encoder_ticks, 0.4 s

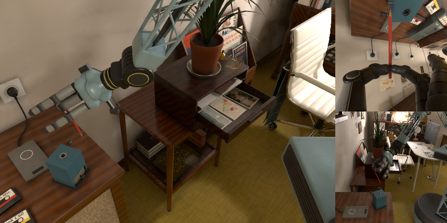R joints -63 44 1 104 -38 -30 -54, 369 830 1040, 7 86 -51, -96 20 22, 0, tips 0 -15 157, 30 102 173, 0 9 161, -30 102 173. Torso joints 578. Camera -229 511 1571, 72 0 -69, 1 -100 0
1331,2546,2062,3231,1621,1701,1432,0,0,-15,157,30,102,173,0,9,161,-30,102,173,578

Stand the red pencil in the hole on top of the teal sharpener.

1439,2634,2129,3143,1248,1476,1475,0,0,-12,156,30,100,174,0,5,159,-30,101,173,578
